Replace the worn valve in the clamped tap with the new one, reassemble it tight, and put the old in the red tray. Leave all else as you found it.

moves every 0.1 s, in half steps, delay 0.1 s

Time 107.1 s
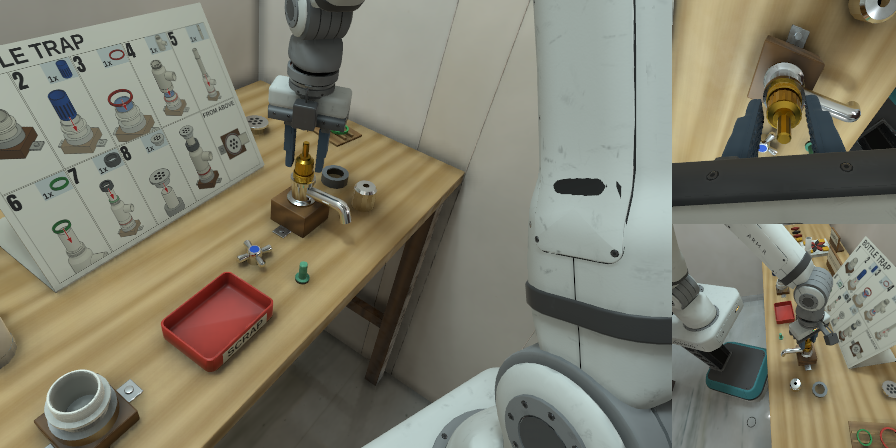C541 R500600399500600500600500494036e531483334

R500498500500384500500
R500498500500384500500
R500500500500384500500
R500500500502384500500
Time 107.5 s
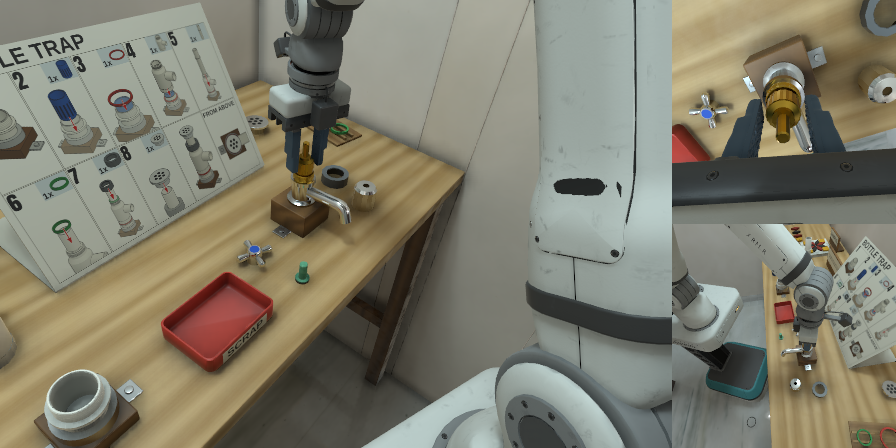C541 R500599399500600500573500568036e531483334

R502500498502384500500
R502498498500384500500
R500498500500384500500
R498500502500386500500
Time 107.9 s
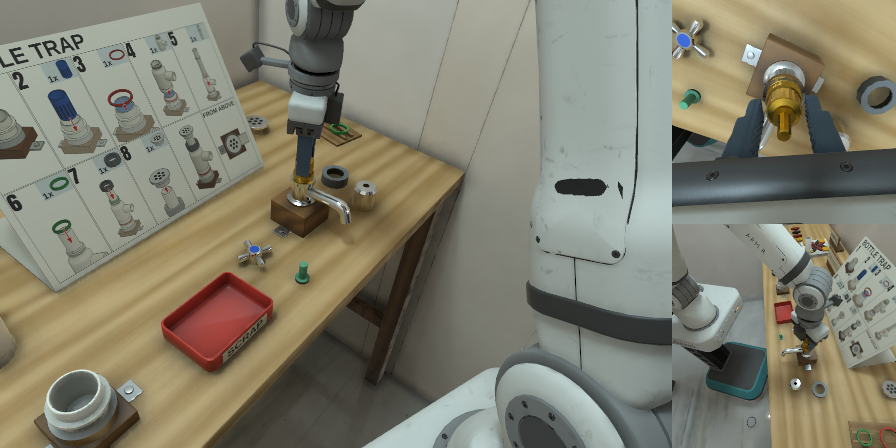C541 R500599399500600500501500600036e531483333

R500500500500420500500
R500500500500464500500
R500500500500492500500
hold
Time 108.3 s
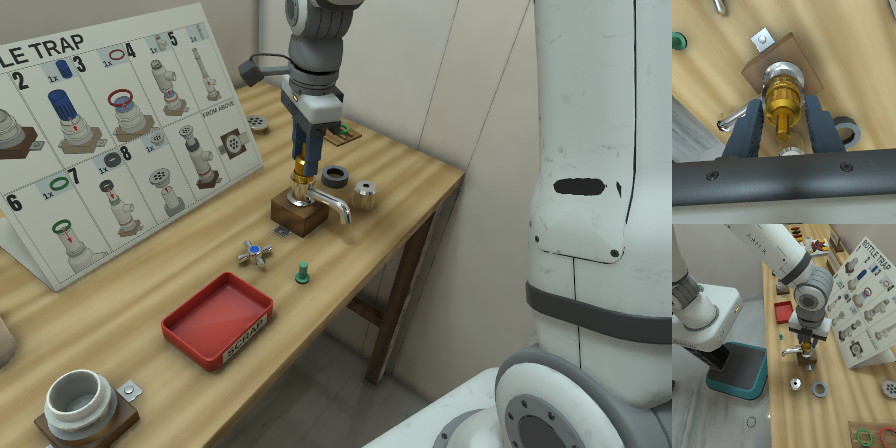C541 R500599399500600500456500590036e531483334

R500500500500500500464
hold
hold
hold
hold
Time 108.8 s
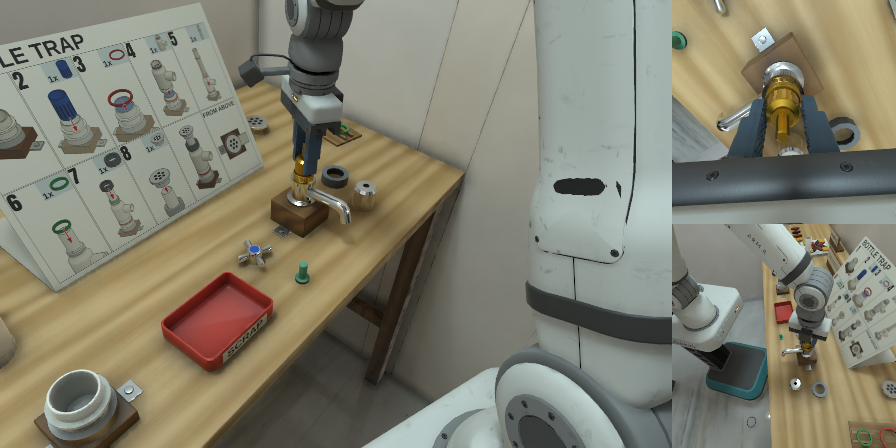C541 R500599399500600499456501590028e531483334

hold
R500498500502504500500
R500500500502538500500
R500500500500580500500
R500502500500608500500
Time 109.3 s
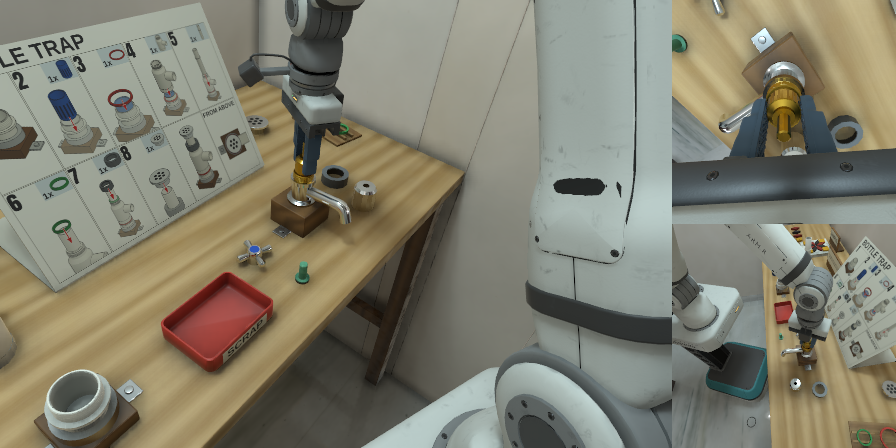C541 R500599399500600500464500593027e531483334

R500502500500614500500
R500502500500616500500
R500502500500616500500
R500502502500616500500
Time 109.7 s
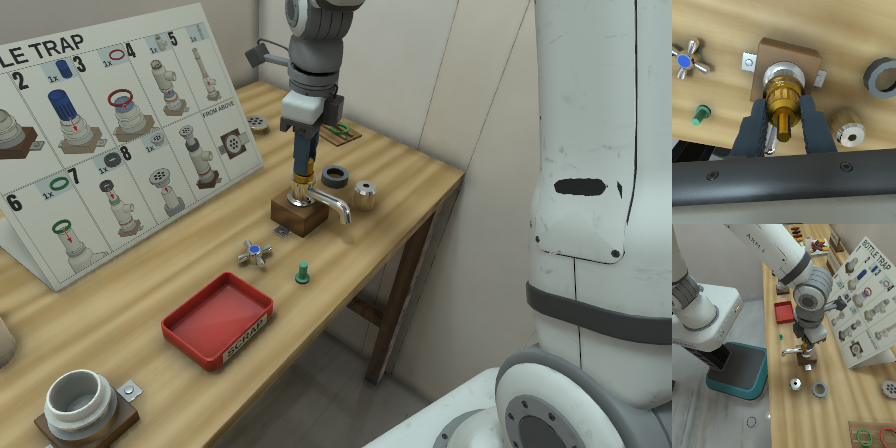C541 R500600399500600500540500592027e531483334

R500502502500618500500
R500502502500618500500
R500502502500616500500
R500502502500616500500
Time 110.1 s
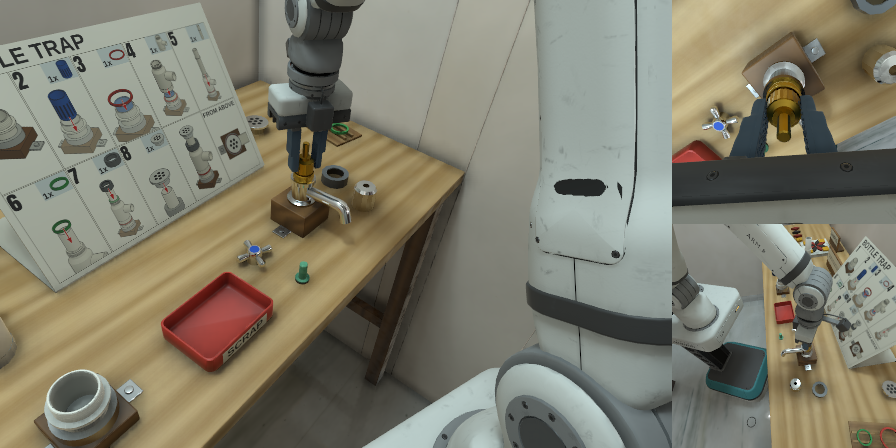C541 R500600399500600500594500533027e531483334

R500502502500616500500
R500502502500616500500
R500502502500616500500
R500502502500618502500
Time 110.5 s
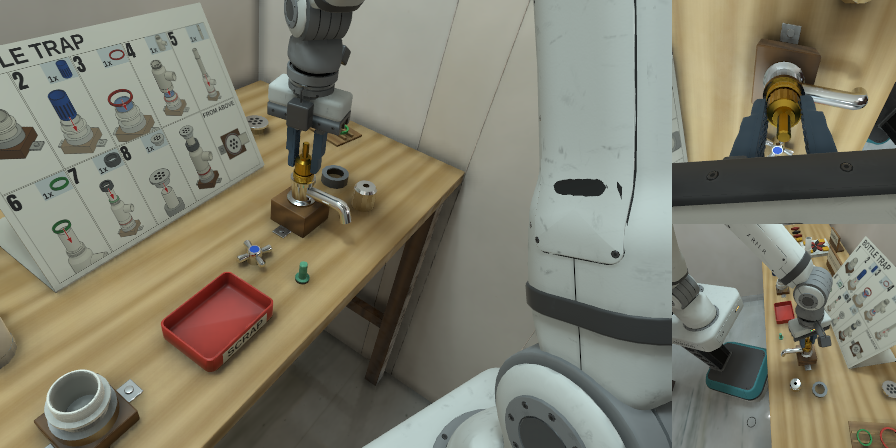C541 R500600399500600500593500464027e531483334

R500502502500618502500
R500502502500616502500
R500502502500616500500
R502502502500616500500
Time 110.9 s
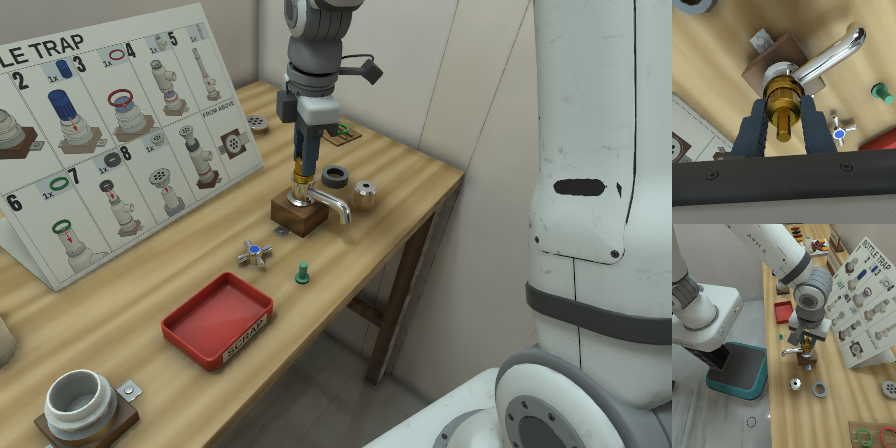C541 R500600399500600500528500404027e531483334

R502502500500618502500
R502502500500618502500
R502502500500614500500
R502502500498580500500
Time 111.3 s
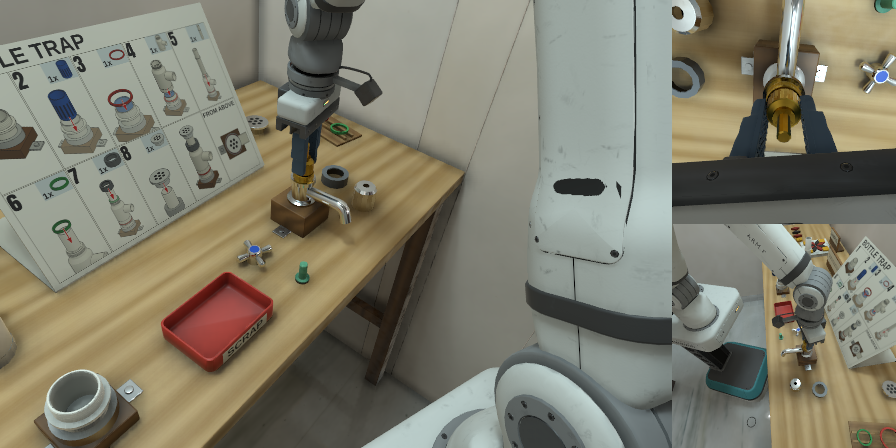C541 R500600399500600500449500414027e531483334

hold
R500502500500508500500
hold
hold
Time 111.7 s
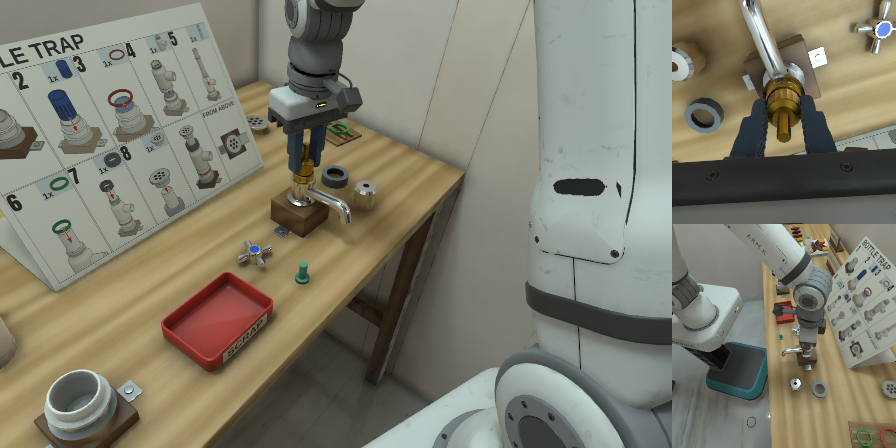C541 R500600399500600500422500437027e531483334

R500502500500498500510
R500502500500498500509
hold
hold
R502498500500496500500
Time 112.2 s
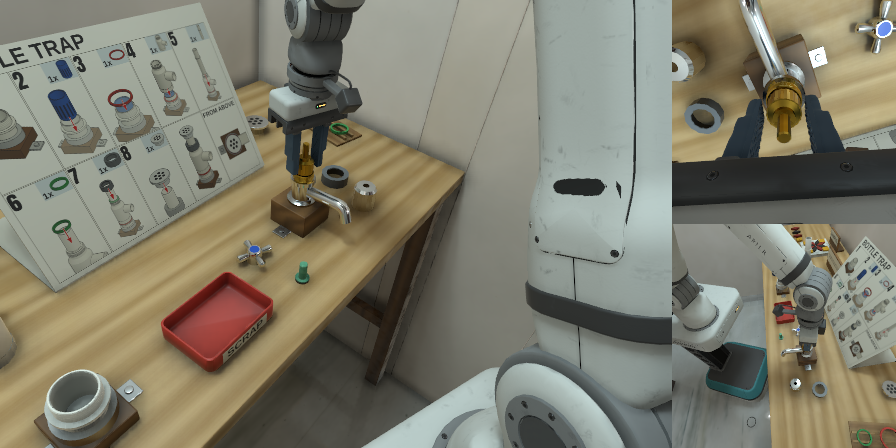C541 R500600399500600500422500437036e531483334

R502498500500464500500
R500500500500422500500
R500500500500394500500
R500500500500386500500
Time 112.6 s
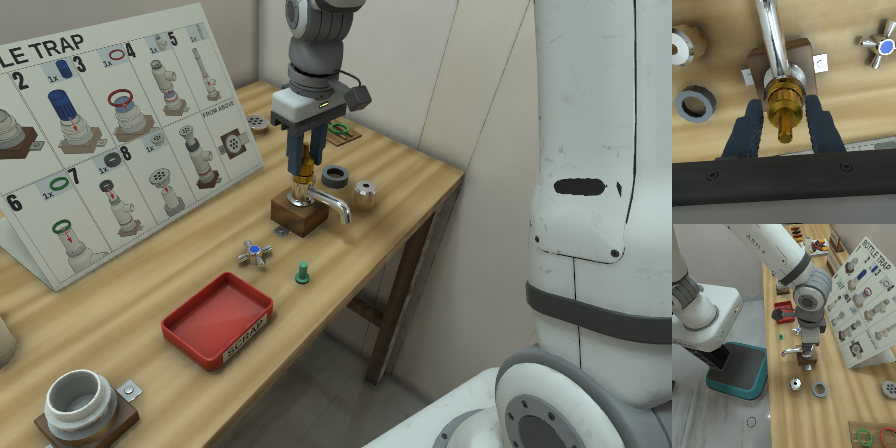C541 R500600399500600500440500420036e531483334

R500498500500384500500
R500500500500384500500
R500500500500386500500
R500500500500386500500
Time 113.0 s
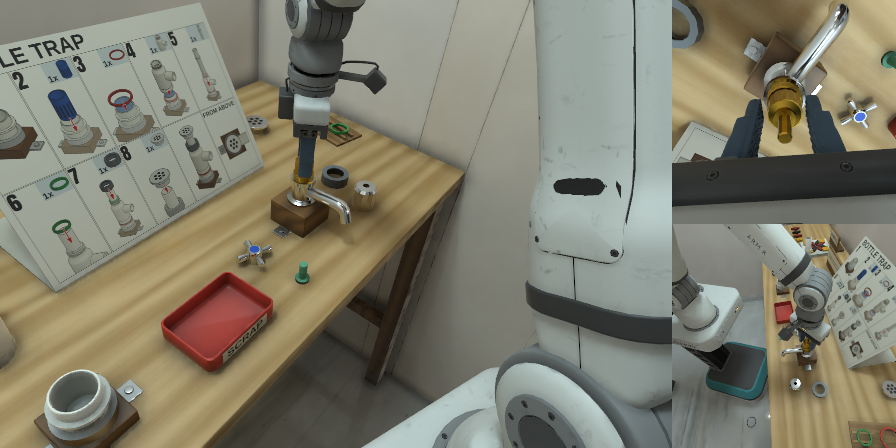C541 R500600399500600500517500401036e531483334

R500498500500384500500
R500498500502384500500
R500500500502386500500
R500500498500386500500
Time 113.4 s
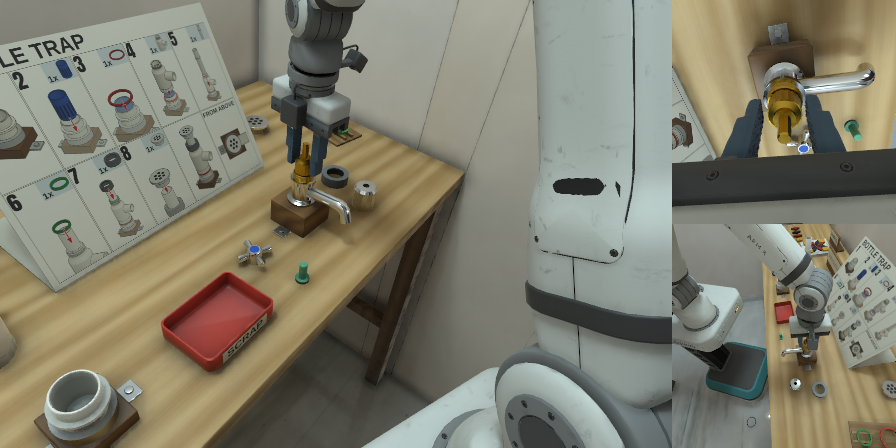C541 R500600399500600500583500444036e531483334

R500500498500386498500
R500500500500384500500
R500498500500384500500
R502498500500386500500
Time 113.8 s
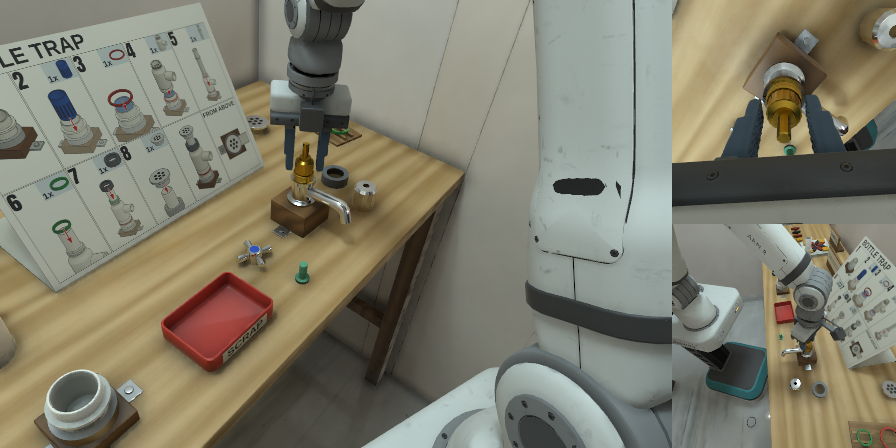C541 R500600399500600500598500520036e531483334

R500500500502386500500
R500500500502384500500
R500500500500384500500
R500498500500386500500
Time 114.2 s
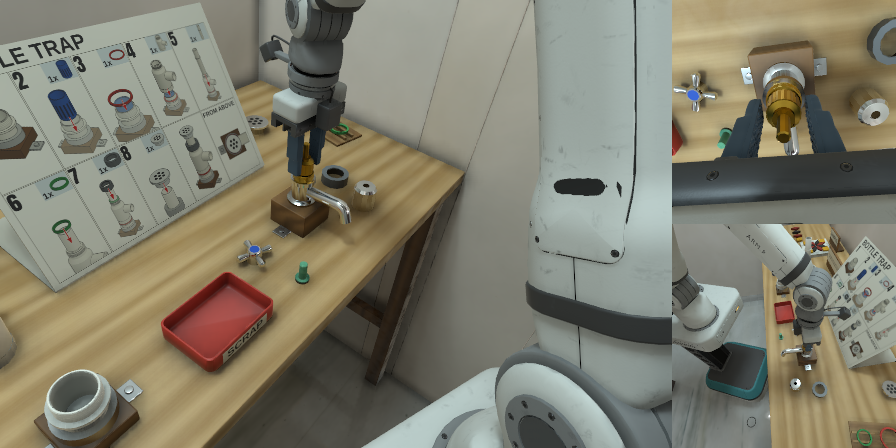C541 R500600399500600500553500585036e531483334

R500500500500386500500
R500498500502386500500
R500500500502384500500
R500500500500388500500
